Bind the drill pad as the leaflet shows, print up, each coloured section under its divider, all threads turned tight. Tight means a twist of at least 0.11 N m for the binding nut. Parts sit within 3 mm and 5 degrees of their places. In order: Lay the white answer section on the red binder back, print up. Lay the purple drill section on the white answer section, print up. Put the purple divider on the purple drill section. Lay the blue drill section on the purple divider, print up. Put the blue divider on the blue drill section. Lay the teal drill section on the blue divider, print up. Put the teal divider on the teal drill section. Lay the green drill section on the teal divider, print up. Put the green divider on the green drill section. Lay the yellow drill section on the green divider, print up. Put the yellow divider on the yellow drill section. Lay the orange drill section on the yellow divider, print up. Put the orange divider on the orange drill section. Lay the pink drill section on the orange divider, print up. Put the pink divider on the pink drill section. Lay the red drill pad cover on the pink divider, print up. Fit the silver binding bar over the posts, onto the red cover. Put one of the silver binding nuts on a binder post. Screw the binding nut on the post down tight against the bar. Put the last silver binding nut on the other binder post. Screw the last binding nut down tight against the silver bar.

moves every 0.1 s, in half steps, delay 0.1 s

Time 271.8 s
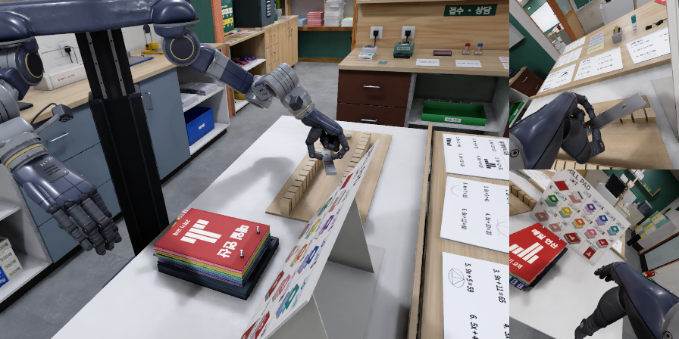C528 R423587370500600499591500458096t515488623i521606624m504606625r487607622l472604602e339572412 L535608455498599485400499508009t518471607i521437608m507455563r490458556l478458551e498584538

L433498410497538499500e519494449
L431496411497532499500e518492440
L429498412500524500500e517492430
L428498413500516500500e515490419
L429498414497510499500e509490413
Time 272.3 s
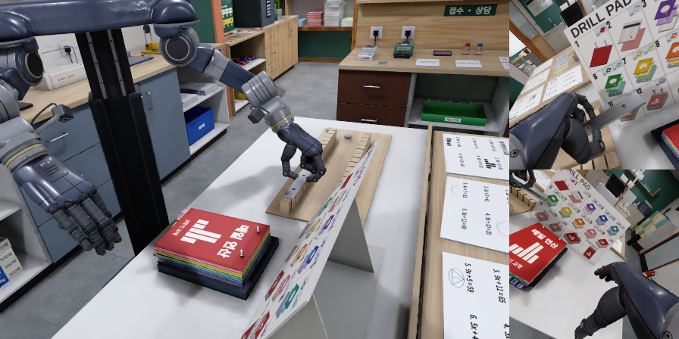C528 R423587370500600499591500458096t515488623i521606624m504606625r487607622l472604602e338572412 L516608430494599486407500537009t519471607i521437608m507455563r490457556l478458551e503582520

L432496419e501490411
L439496427e496490414
L444500436e491490422
L450506446
L461512458
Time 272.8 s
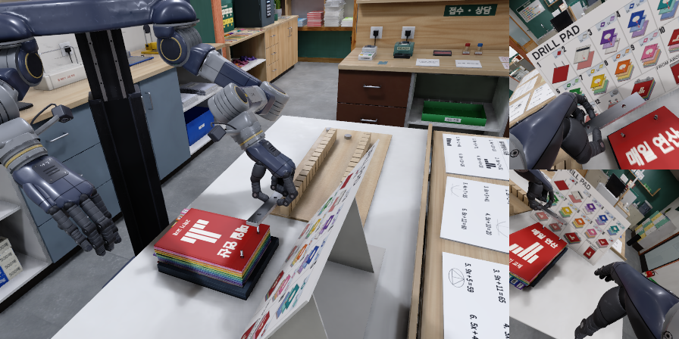C528 R423587370500600499591500458096t515488623i521606624m504606625r487607622l472604602e338572412 L499608410494599485408500540010t519471607i521437608m507455563r490457556l478458551e501579499

L473518470
L481522479
L487518489
L494512497t503482491i501519489
L497506499
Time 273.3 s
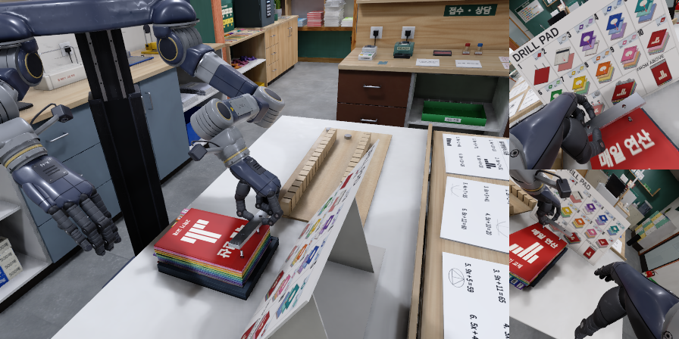C528 R423587370500600499591500458096t515488623i521606624m504606625r487607622l472604602e338572412 L493614403494599485408500540010t519471607i521437608m507455563r490457556l478458551e498581494

hold
hold
hold
hold
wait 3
L499498503
